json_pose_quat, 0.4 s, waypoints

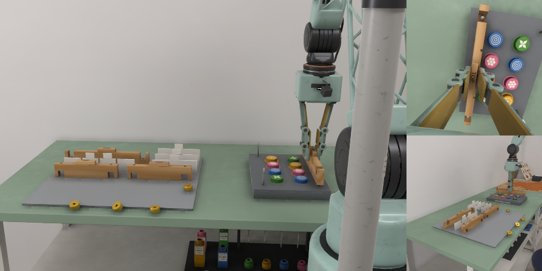R 345 -352 91, 1 -1 -100, 79 61 0, 18. Base. Camera -242 838 530, 62 -73 -29, -76 -65 0
{"arm": {"position": [0.345, -0.352, 0.091], "rotation": [0.006, 0.441, 0.898, -0.001], "gripper": 0.018}, "base": [0.000, 0.000, 0.000]}

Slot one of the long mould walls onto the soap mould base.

{"arm": {"position": [0.345, -0.352, 0.081], "rotation": [0.003, 0.439, 0.898, -0.001], "gripper": 0.008}}
